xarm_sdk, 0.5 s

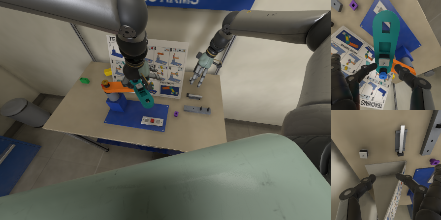R 630 -323 967, 11 31 -94, -92 40 2, 45, tips 0 -32 145, 23 103 129, 0 30 146, -23 102 129. L 499 21 1100, 29 11 -95, -30 95 1, 39, tips 0 29 145, 23 -99 132, 0 -28 147, -23 -100 132. Base. Camera 121 -18 1482, 49 -11 -86, -22 -98 0
right.set_servo_cartesian([630.1, -323.4, 967.2, 178.6, 19.3, -114.0])
right.set_gripper_position(301)
right.move_thumb(0.0, -32.3, 144.8)
right.move_index(23.0, 102.7, 128.7)
right.move_middle(0.0, 30.1, 146.2)
right.move_ring(-23.0, 102.2, 129.4)
left.set_servo_cartesian([498.6, 21.4, 1099.6, 179.2, 18.0, -162.6])
left.set_gripper_position(263)
left.move_thumb(0.0, 29.0, 144.5)
left.move_index(23.0, -98.9, 132.1)
left.move_middle(0.0, -27.7, 146.5)
left.move_ring(-23.0, -99.9, 131.7)
base.move(0.0, 0.0, 0.0)

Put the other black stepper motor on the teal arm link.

right.set_servo_cartesian([686.7, -360.7, 903.9, 179.9, 18.0, -123.7])
right.set_gripper_position(311)
right.move_thumb(0.0, -32.9, 144.9)
right.move_index(23.0, 101.8, 129.0)
right.move_middle(0.0, 31.1, 146.1)
right.move_ring(-23.0, 102.4, 129.2)
left.set_servo_cartesian([493.0, 86.0, 1106.4, 179.5, 13.1, -188.1])
left.set_gripper_position(261)
left.move_thumb(0.0, 28.7, 144.5)
left.move_index(23.0, -101.9, 129.5)
left.move_middle(0.0, -28.2, 145.8)
left.move_ring(-23.0, -103.0, 128.6)
base.move(-0.1, 0.0, 0.0)
